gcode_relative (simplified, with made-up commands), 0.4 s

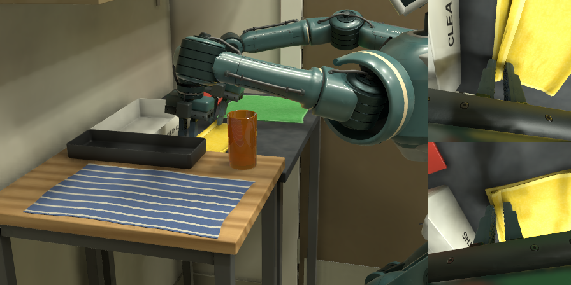R 598 80 28, 19 11 -98, -89 -40 -22, 13. L 521 255 25, 9 5 -99, -90 -41 -10, 13. Base. Camera -605 1241 547, 68 -65 -33, -70 -72 -3

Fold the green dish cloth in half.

T1 G91 G1 X19.7 Y4.7 Z19.8 A2.2 B-3.5 C0.0 S23.4
T2 G91 G1 X20.2 Y5.7 Z18.5 A-0.1 B0.2 C0.1 S24.2
